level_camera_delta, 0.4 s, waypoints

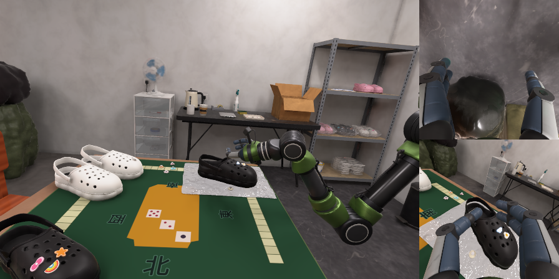R 112 271 805, -45 22 87, 78 -37 50, 24, tips 0 -21 145, 12 20 146, -12 20 147. L 207 820 170, -20 98 -1, 98 20 3, 126, tips 0 75 145, 12 -74 147, -12 -74 147. Camera 1192, 2 29 96, 100 -8 0

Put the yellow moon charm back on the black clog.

R507613478469499482501t500500500i500500500m500500500 L500500500
